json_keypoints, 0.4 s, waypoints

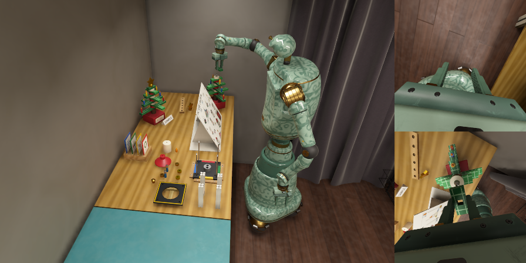R 438 -435 1125, 0 1 -100, -86 -51 -1, 28. L 24 339 496, -5 19 -98, 100 2 -5, 54. Base. Camera 543 1647 1954, 2 -83 -56, -100 -3 0
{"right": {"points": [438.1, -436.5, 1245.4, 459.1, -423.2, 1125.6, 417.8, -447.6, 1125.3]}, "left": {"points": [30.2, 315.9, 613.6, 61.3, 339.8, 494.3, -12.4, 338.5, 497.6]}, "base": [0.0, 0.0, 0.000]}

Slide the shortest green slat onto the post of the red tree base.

{"right": {"points": [437.8, -426.1, 1241.1, 455.0, -415.1, 1121.3, 422.3, -434.5, 1120.9]}, "left": {"points": [29.4, 316.0, 613.7, 60.9, 339.8, 494.5, -12.8, 338.5, 497.6]}, "base": [-0.1, 0.2, -0.001]}
